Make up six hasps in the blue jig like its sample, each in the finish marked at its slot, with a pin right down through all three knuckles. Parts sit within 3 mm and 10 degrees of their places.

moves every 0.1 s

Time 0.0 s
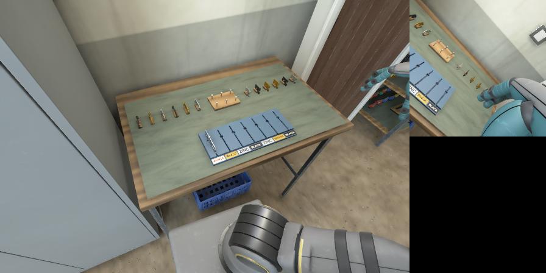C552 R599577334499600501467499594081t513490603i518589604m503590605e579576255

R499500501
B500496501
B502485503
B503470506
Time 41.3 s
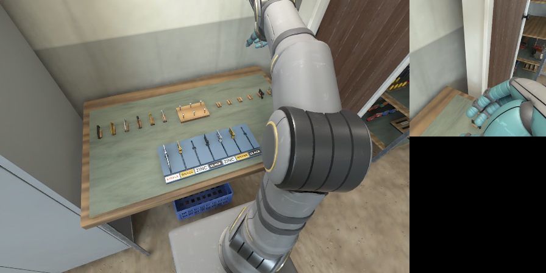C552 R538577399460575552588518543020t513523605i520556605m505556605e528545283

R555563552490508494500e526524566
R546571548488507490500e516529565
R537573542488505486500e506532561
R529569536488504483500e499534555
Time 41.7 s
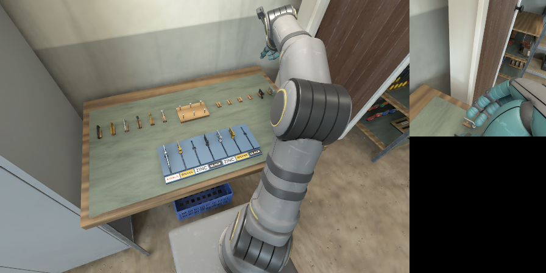C552 R553595413468582546592516535020t513523605i520556605m505556605e536554304

R521562530490502482500e493534547
R515553525491501482500e489532540
R509544519493500484500e488528532
R505534515494499486500e488523524
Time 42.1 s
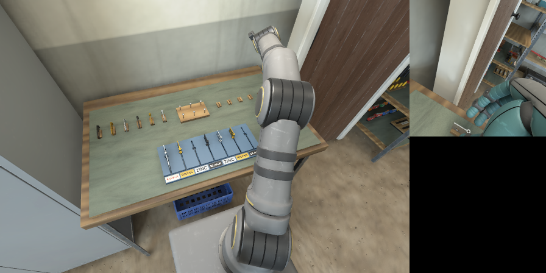C552 R561616423487593535595501532020t513523605i520556605m505556605e534564318

R502524510496499490500
R501514507498499493500
hold
hold
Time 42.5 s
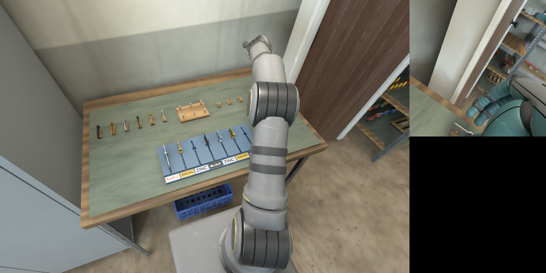C552 R562623425496595532594493533020t513523605i520556605m505556605e531569322

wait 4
R500499499
hold
hold
hold
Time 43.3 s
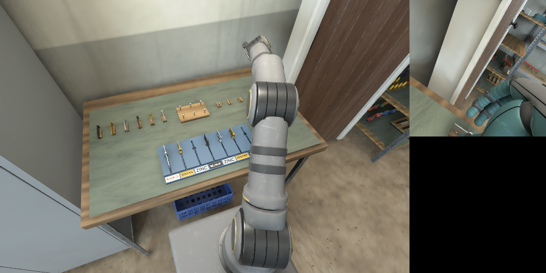C552 R562623425496595532594493533020t513523605i520556605m505556605e531569322

R500508500
R499518500
R499532500
R499542500
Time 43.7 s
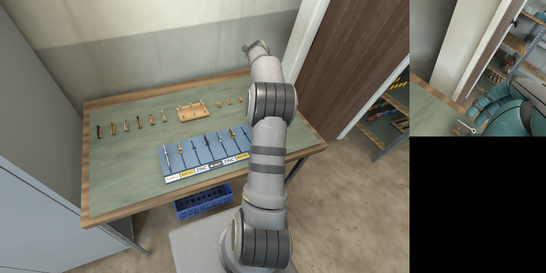C552 R562627425496595532594493533020t513523605i520556605m505556605e531569323

R500542500
R500535500
R500522499
hold
